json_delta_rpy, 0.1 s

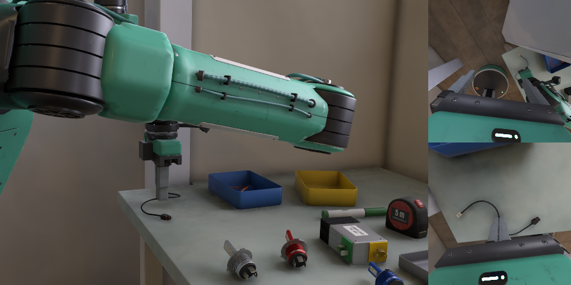R 540 -183 26, 0 0 -100, -76 -65 0, 1. L 606 -37 272, 0 0 -100, 0 -100 0, 110. Camera -456 -581 345, 94 27 -19, 28 -96 2

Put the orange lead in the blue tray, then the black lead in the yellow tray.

{"right": {"position": {"x": -6.7, "y": -7.4, "z": 14.1}, "rotation": {"roll": 0.0, "pitch": 0.0, "yaw": 0.9}, "grip": 0.00}}
